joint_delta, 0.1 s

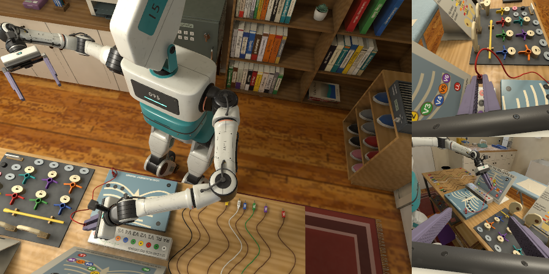R joints 139 115 -101 98 -43 100 -54, 309 -431 353, 42 79 -44, 88 -47 0, 128. L joints 88 29 -95 81 -80 39 -16, 616 -11 158, 33 -63 -70, -88 -47 0, 11. Torso joints 319. Base. Camera 639 459 1145, -48 -24 -84, -47 88 2

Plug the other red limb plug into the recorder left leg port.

L473500493494487476489489 B500500500
